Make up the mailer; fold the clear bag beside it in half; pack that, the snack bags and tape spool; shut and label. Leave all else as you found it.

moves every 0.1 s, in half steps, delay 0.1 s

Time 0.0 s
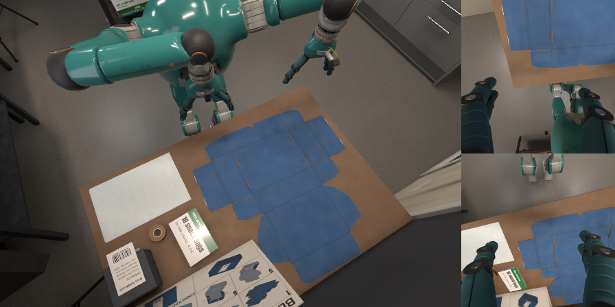C566 R482650350501600500595499530126t500425646i512574647m488574647e409606347 L563648384500600499405500469126t500575645i512426647m488426647e596616446

hold
B501502502
B504509508
B507517515
B510524521
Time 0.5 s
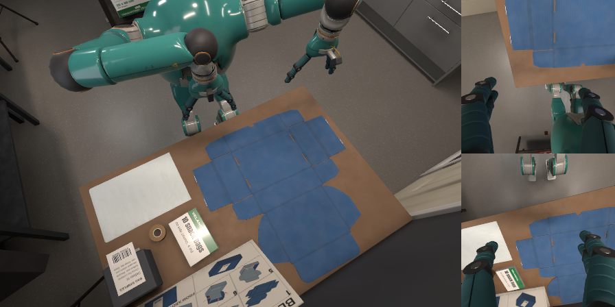C566 R486650350501600500595499532126t500425646i512574647m488574647e411606346 L566648386500600499406500467126t500575645i512426647m488426647e598616447

B512529525
B512530526
B511527523
B509522519
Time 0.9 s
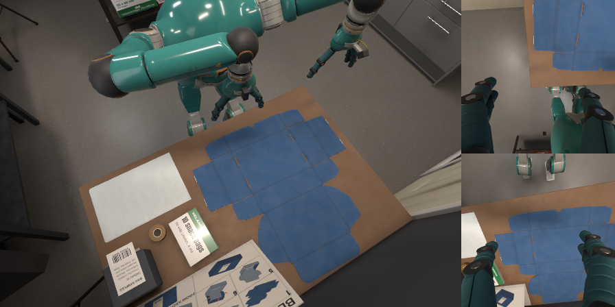C566 R508650351501600500592499539126t500425646i512574647m488574647e432606342 L586648393500600499408500460126t500575645i512426647m488426647e611616456

B506515513
B502506506
hold
hold
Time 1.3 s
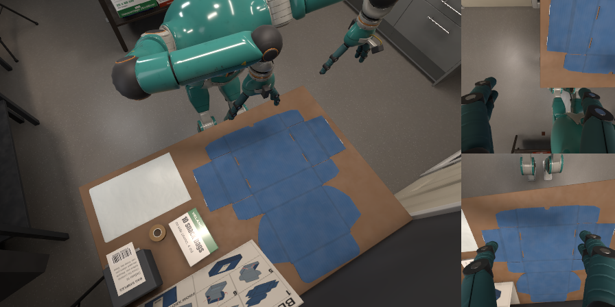C566 R518650353501600500591499542126t500425646i512574647m488574647e445606341 L594648397500600499410499457126t500575645i512426647m488426647e619616462

hold
hold
hold
hold
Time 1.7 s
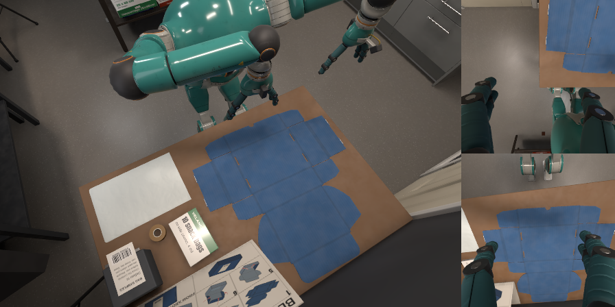C566 R517650353501600500591499542126t500425646i512574647m488574647e444606341 L593648397500600499410500457126t500575645i512426647m488426647e618616462

hold
R500496500e504506495 L500496500
R499484502e511518484 L500484500e506502491
R499468502498500499500e515518481 L500468500e508498486
R500456500e521510485 L500458500500500500500e506488485
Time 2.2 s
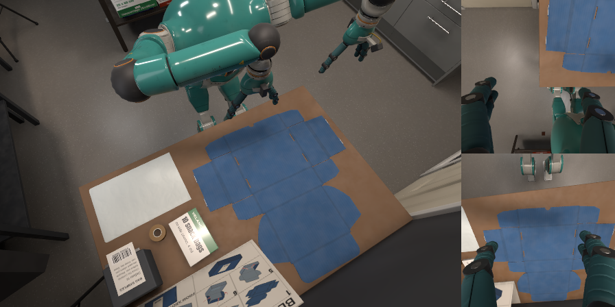C566 R517647353501600500591499542126t500425646i512574647m488574647e446608338 L593645397500600499410500457126t500575645i512426647m488426647e619615460

R500448500e521500491 L498448501498500499500e504480485
R500450500e516490496 L499450502e504476486
R500456500e513484499 L500456500e503472490
R500458500e510480501 L500460500e500470492
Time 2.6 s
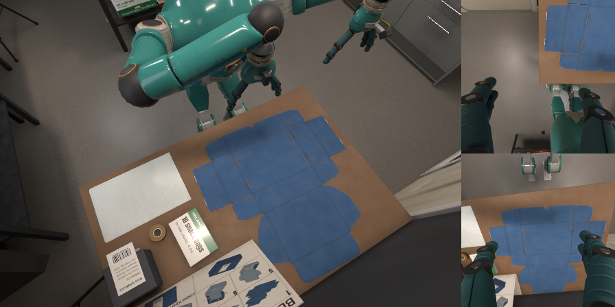C566 R517637353501600499591499542126t500425646i512574647m488574647e449607337 L593635397500600498410500457126t500575645i512426647m488426647e620612458

R500460500e510482501 L500460500e500470494
R500462500e512484501 L500460500e499466496
R500470500e508486502 L501470498e497460503
R502488499502500501500e504492501 L501486496502500501500e498470506
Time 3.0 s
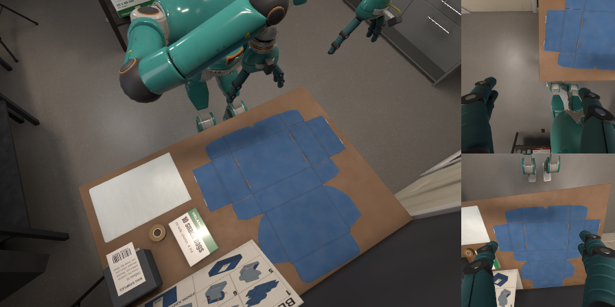C566 R517628353501600499591499542126t500425646i512574647m488574647e452603338 L593626397500600498410500457126t500575645i512426647m488426647e620605457

R503502497 L501500498
L501504498
R500500500
hold
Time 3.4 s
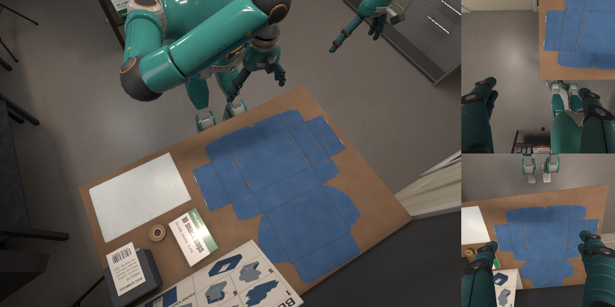C566 R517627352501600501591499542126t500425646i512574647m488574647e452603338 L593625397500600500410500457126t500575645i512426647m488426647e619601457

hold
hold
R502500499501500498500
R509506496499498496500
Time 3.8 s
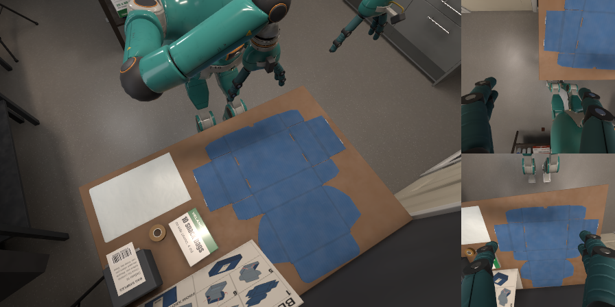C566 R517627353501600500591499542126t500425646i512574647m488574647e452603338 L593625397500600499410500457126t500575645i512426647m488426647e619601457

R516512494498498491500
R521516491499498489500
R526520488500498485500
R533522486496496482500
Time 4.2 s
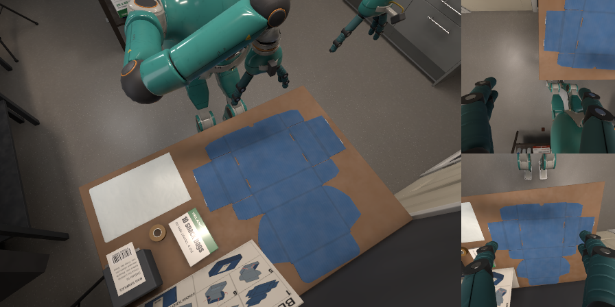C566 R520629351506600500590494543126t500425646i512574647m488574647e452605337 L593625397500600499410500457126t500575645i512426647m488426647e619601457

R538526483496494478500e489520493
R545528481494492476500e489522493
R548530476495492474500e488528492
R551528472492490469500
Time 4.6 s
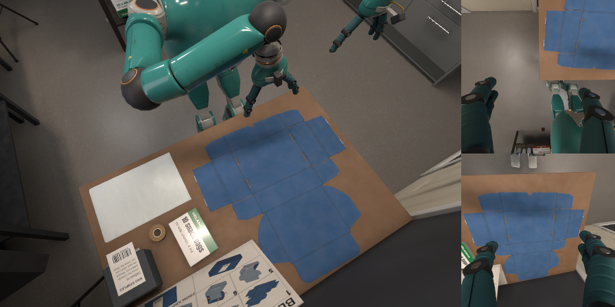C566 R529635347522598497586482547126t500425646i512574647m488574647e450610336 L593625397500600499410500457126t500575645i512426647m488426647e619602457

R553528471489490466500
R555528472487488465500
R556524470483486464500
R556520470479484461500e477542494
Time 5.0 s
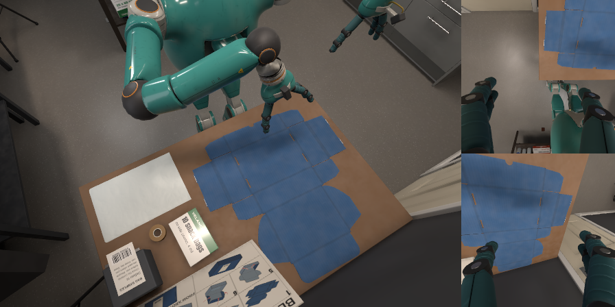C566 R541641341545589492576467556126t500425646i512574647m488574647e448618334 L593625397500600499410500457126t500575645i512426647m488426647e619601457

R553514473476480458500e472542495
R550510476472478457500e476548496
R547504480468478456500e476550498
R542496484465478455500e473550501
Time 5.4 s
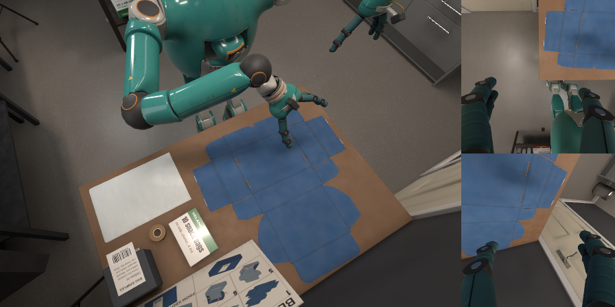C566 R554644335570570486555459573126t500425646i512574647m488574647e443628333 L593625397500600499410500457126t500575645i512426647m488426647e619601457

R533486492461478454500e472548503
R527478501459476454500e470548504
R522470510454476454500e476544504
R518456519451476453500e480536505
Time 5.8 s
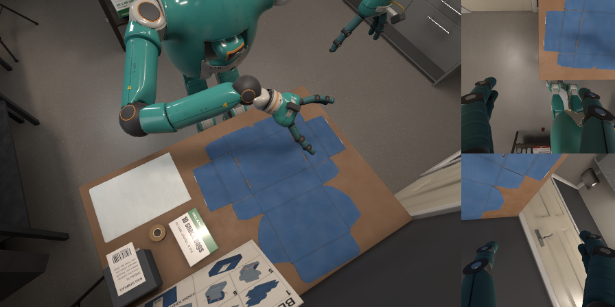C566 R562641332591539484529470591126t500425646i512574647m488574647e437638333 L593625397500600499410500457126t500575645i512426647m488426647e619601457

R512452532447474452500e484528504
R506442545444470454500e489516503
R503444557443468458500e498508501
R501448566443466460500e504498501
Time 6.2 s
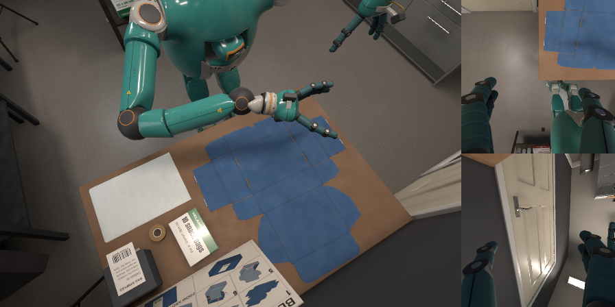C566 R565629340600501496504504600126t500425646i512574647m488574647e434643334 L593625397500600499410500457126t500575645i512426647m488426647e619602457

R497462578441464467500
R494478583440460475500
R490500582442460484500e516478496
R485522577440460492500e518478496
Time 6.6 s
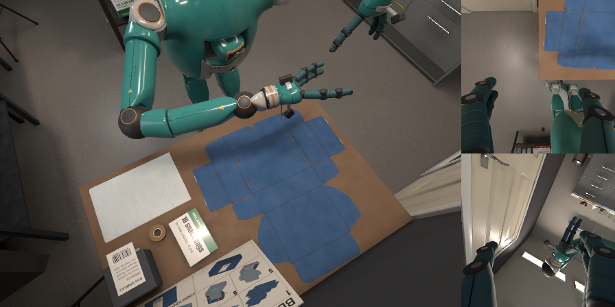C566 R564620357594483528483548586126t500425646i512574647m488574647e436640334 L593625397500600499410500457126t500575645i512426647m488426647e619601457

R484544568440460500500e518474496
R479560554440460507500e519468497
R475576539440462515500e519468499
R472586519440468521500e517468498
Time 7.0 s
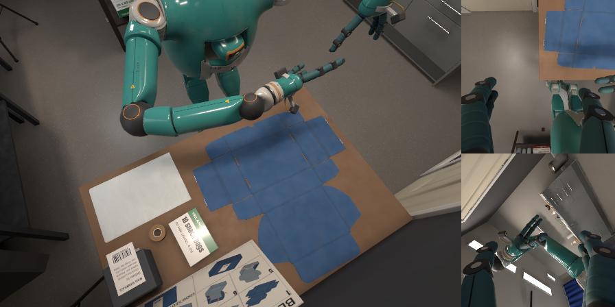C566 R560630373581502559463579548126t500425646i512574647m488574647e439635333 L593625397500600499410500457126t500575645i512426647m488426647e619602457

R469592500439472525500e515468500
R466596480442476530500e516470500
R464588463444480530500e516468500
R462586448445484533500e512470501
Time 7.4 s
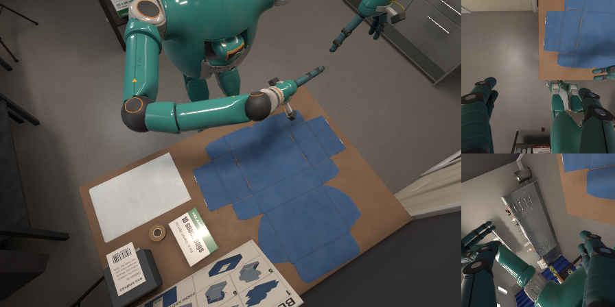C566 R553650373562544565442581501126t500425646i512574647m488574647e443629333 L593624397500600499410500457126t500575645i512426647m488426647e619601457

R460572435447490533500e514470502
R460558427449494534500e510472503
R459550422452498532500e510474503
R461536421454500531500e512476503
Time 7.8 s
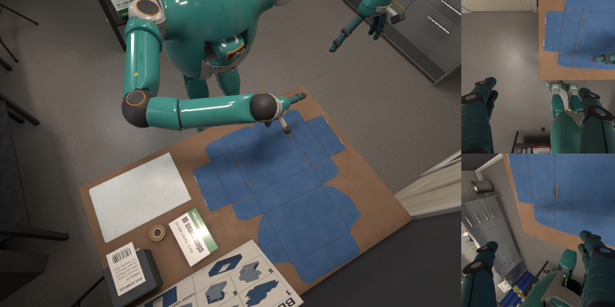C566 R544668359541579545425557467126t500425646i512574647m488574647e445623333 L593625397500600499410500457126t500575645i512426647m488426647e619602457

R461526421459504530500e510480503
R464516426464504525500e508482502
R465508432467506522500e508484502
R469502440469506521500e505482504
